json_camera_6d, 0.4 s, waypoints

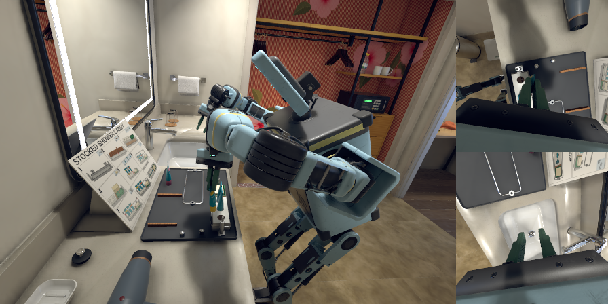R -140 -122 1109, -48 82 31, -87 -40 -28, 28. L -53 115 689, -12 99 11, -96 -14 25, 6. Base. Camera 567, 8 -91 -41
{"right": {"position": [-0.140, -0.122, 1.109], "rotation": [0.107, 0.402, -0.909, -0.871, -0.402, -0.281], "gripper": 0.028}, "left": {"position": [-0.053, 0.115, 0.689], "rotation": [-0.267, 0.076, -0.961, -0.957, -0.142, 0.254], "gripper": 0.006}, "base": [0.000, 0.000, 0.000]}

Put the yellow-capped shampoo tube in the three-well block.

{"right": {"position": [-0.140, -0.122, 1.109], "rotation": [0.107, 0.402, -0.909, -0.872, -0.402, -0.281], "gripper": 0.028}, "left": {"position": [-0.017, 0.129, 0.707], "rotation": [0.104, 0.004, -0.995, -0.994, -0.037, -0.104], "gripper": 0.001}, "base": [0.000, 0.000, 0.000]}
